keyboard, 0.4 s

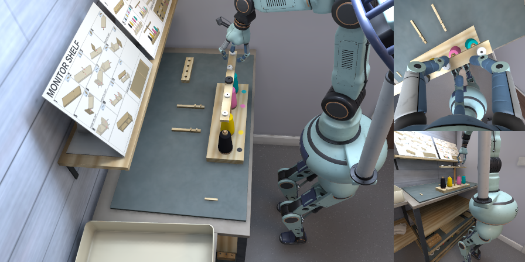R 74 889 1063, -20 98 8, 89 15 42, 46, tips 0 -31 147, 27 16 147, -27 16 147. Base. Camera 2053, -6 79 61, 100 8 0

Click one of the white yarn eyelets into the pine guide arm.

> a4 s17 q14 l7
